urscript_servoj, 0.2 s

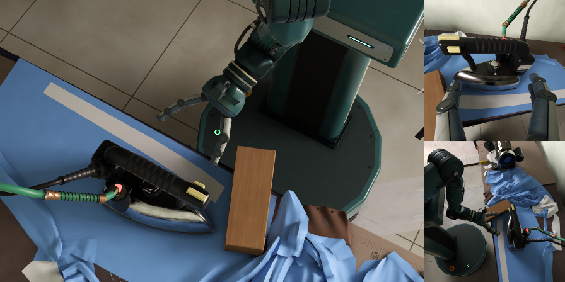R joints 86 -125 72 132 48 -78 98, 397 -83 901, 86 -23 -46, -16 -97 19, 106, tips 0 -62 123, 10 62 123, -10 62 123. Torso joints 768. Camera 860 206 2045, -38 -20 -90, -49 87 2
servoj([1.5010, -2.1871, 1.2627, 2.3013, 0.8335, -1.3632, 1.7055])
rq_move(0)
set_thumb([0.000, -0.062, 0.123])
set_index([0.010, 0.062, 0.123])
set_middle([-0.010, 0.062, 0.123])
set_torso([0.768])

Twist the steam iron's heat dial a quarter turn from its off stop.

servoj([1.4591, -2.2035, 1.2585, 2.3094, 0.9051, -1.3396, 1.7311])
set_thumb([0.000, -0.064, 0.123])
set_middle([-0.010, 0.063, 0.124])
set_torso([0.770])
